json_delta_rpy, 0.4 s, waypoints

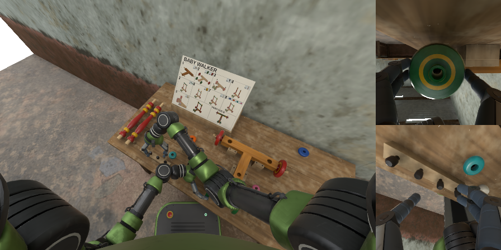R 404 165 87, -31 4 -95, 8 -99 -7, 67, tips 0 -42 146, 12 42 147, -12 42 147. L 249 -107 62, -46 -82 -34, 85 -51 9, 92, tips 0 53 145, 12 -55 146, -12 -56 146. Base. Head 0 57. Camera 102 1 841, 54 0 -84, 0 -100 0

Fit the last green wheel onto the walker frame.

{"right": {"position": {"x": -0.7, "y": 0.2, "z": -8.0}, "rotation": {"roll": 0.0, "pitch": -0.1, "yaw": 0.0}, "grip": 0.24, "thumb": {"thumb_x": 0.0, "thumb_y": 19.7, "thumb_z": 0.0}, "index": {"index_x": 0.0, "index_y": -18.9, "index_z": 0.1}, "middle": {"middle_x": 0.0, "middle_y": -18.9, "middle_z": 0.1}}, "left": {"position": {"x": -20.4, "y": -33.6, "z": -0.1}, "rotation": {"roll": -0.1, "pitch": 0.0, "yaw": 0.1}, "grip": 0.61, "thumb": {"thumb_x": 0.0, "thumb_y": -29.6, "thumb_z": -2.8}, "index": {"index_x": 0.0, "index_y": 26.3, "index_z": -0.1}, "middle": {"middle_x": 0.0, "middle_y": 26.3, "middle_z": 0.0}}}
